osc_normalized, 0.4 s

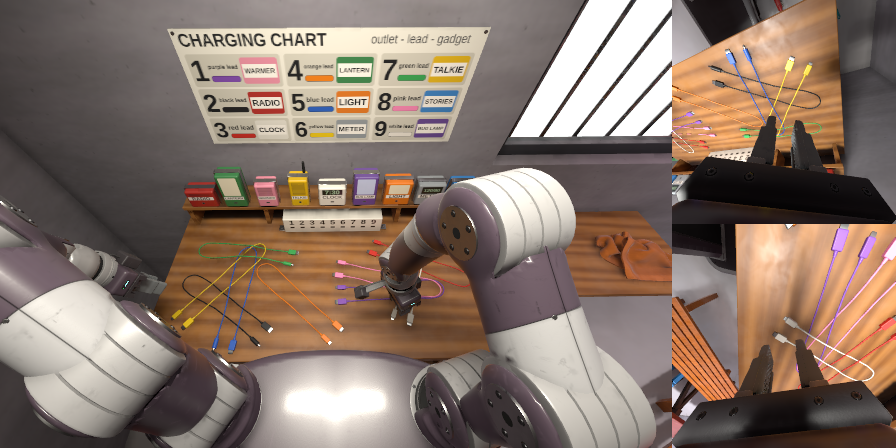R 289 -161 944, 2 -18 -98, 92 39 -5, 33. L 300 421 1027, 24 -20 -95, 49 87 -6, 24. Base. Head 0 52. Camera 16 1 1618, 62 0 -79, 0 -100 0

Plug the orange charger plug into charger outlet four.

[-0.040, 0.392, -0.133, -0.060, -0.009, -0.470, 0.29, 0.000, 0.000, 0.000, 0.000, 0.000, 0.000, 0.49, 0.000, 0.000, 0.000, 0.000, 0.000]
